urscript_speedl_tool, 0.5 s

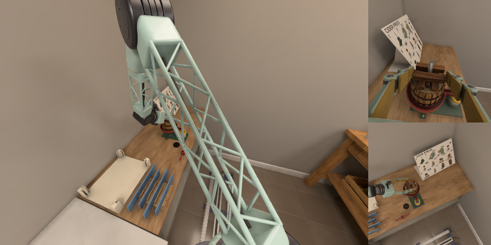R -147 566 875, 27 53 80, 95 0 -32, 99. Base. Head -20 36. Camera 1601, 0 58 81, 100 0 0

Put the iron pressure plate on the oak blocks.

speedl(in_tool([-0.005, 0.003, -0.044, 0.00, 0.00, 0.00]), a=5)
rq_move(99)
set_base([0.000, 0.000, 0.000])
set_head([0.00, 0.00])
